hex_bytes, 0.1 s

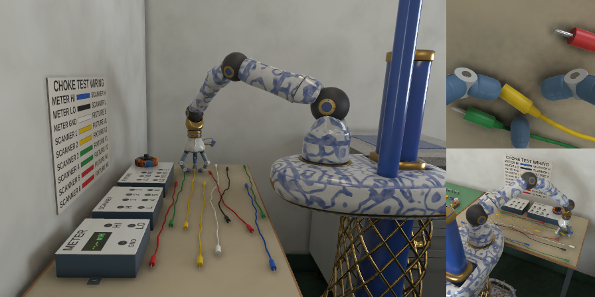R -111 405 1393, 1 100 0, 3 0 -100, 39, tips 0 -27 133, 24 14 133, -24 13 132. Base. Camera 1210, 1 21 98, 100 -3 0

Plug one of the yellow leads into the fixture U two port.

800800800800800800BA6800800800800800800800800800800800800
